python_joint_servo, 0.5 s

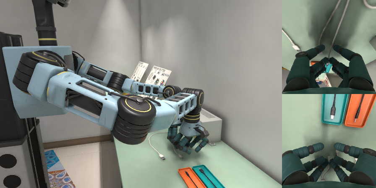R joints 63 32 -70 76 -113 89 33, 546 -182 29, 0 0 -100, -99 -13 0, 20, tips 19 -18 109, 19 18 109, -19 18 109, -19 -18 109. L joints 62 -6 -66 50 -114 69 53, 539 -128 33, 4 -42 -91, 99 11 0, 19, tips 19 18 131, 19 -18 131, -19 -8 129, -19 8 129. Torso joints 661. Base. Camera 230 -763 430, 21 95 -25, 97 -22 -3
right.servo_j([1.102, 0.559, -1.224, 1.333, -1.975, 1.551, 0.581])
right.gripper.move(0.020)
right.move_thumb(0.019, -0.018, 0.109)
right.move_index(0.019, 0.018, 0.109)
right.move_middle(-0.019, 0.018, 0.109)
right.move_ring(-0.019, -0.018, 0.109)
left.servo_j([1.075, -0.103, -1.154, 0.870, -1.983, 1.212, 0.929])
left.gripper.move(0.019)
left.move_thumb(0.019, 0.018, 0.131)
left.move_index(0.019, -0.018, 0.131)
left.move_middle(-0.019, -0.008, 0.129)
left.move_ring(-0.019, 0.008, 0.129)
torso.move(0.661)
base.move(0.000, 0.000, 0.000)

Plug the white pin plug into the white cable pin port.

right.servo_j([1.095, 0.629, -1.210, 1.458, -1.956, 1.588, 0.633])
right.move_ring(-0.019, -0.017, 0.109)
left.servo_j([1.063, -0.068, -1.160, 0.941, -2.008, 1.213, 1.018])
left.gripper.move(0.020)
left.move_index(0.019, -0.018, 0.132)
left.move_middle(-0.019, 0.006, 0.122)
left.move_ring(-0.019, -0.006, 0.122)
